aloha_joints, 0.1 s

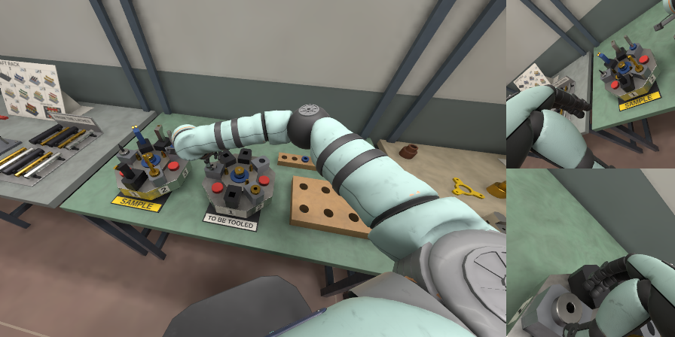R joints 91 25 -87 78 91 -109 148, 561 -40 986, 2 -2 -100, 80 -60 3, 42, tips 13 13 104, 20 67 105, 6 67 105. L joints 73 140 -33 137 147 -79 55, 270 331 1275, 0 0 -100, -100 0 0, 81, tips 13 10 103, 18 -89 104, 3 -90 105. Torso joints 305. Base. Head -19 44. Camera 104 -24 1434, 63 -24 -74, -33 -95 2
[1.276, 2.449, -0.570, 2.388, 2.567, -1.382, 0.958, 1.00, 0.013, 0.010, 0.103, 0.018, -0.089, 0.104, 0.003, -0.090, 0.105, 1.582, 0.431, -1.518, 1.365, 1.583, -1.904, 2.583, 0.52, 0.013, 0.013, 0.104, 0.020, 0.067, 0.105, 0.006, 0.067, 0.105, 0.305, 0.000, 0.000, 0.000, -0.332, 0.768]

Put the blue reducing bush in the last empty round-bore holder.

[1.274, 2.448, -0.565, 2.388, 2.568, -1.383, 0.961, 1.00, 0.013, 0.010, 0.103, 0.018, -0.089, 0.104, 0.003, -0.090, 0.105, 1.577, 0.566, -1.510, 1.485, 1.586, -1.903, 2.565, 0.52, 0.013, 0.012, 0.104, 0.020, 0.067, 0.105, 0.006, 0.067, 0.105, 0.305, 0.000, 0.000, 0.000, -0.333, 0.767]
